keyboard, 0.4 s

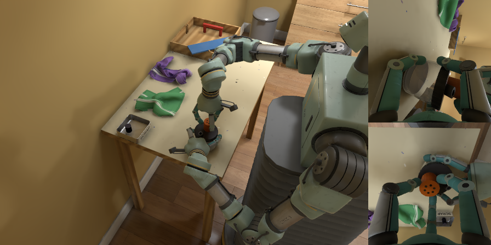R 81 843 748, 0 100 0, -82 0 -57, 41, tips 0 -29 146, 29 8 146, -18 19 145. L 37 919 736, 2 42 91, -49 -78 38, 76, tips 0 25 145, 20 -5 143, -81 -43 140. Base. Camera 961, -1 75 66, 100 1 0

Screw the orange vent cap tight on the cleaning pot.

R> d8 r57 w1 q3 j2 z60 thumb 0 -33 0 index 23 21 0 middle -32 11 2 L> d4 r3 s3 z59 thumb 0 46 1 index 44 -30 4 middle 10 3 6
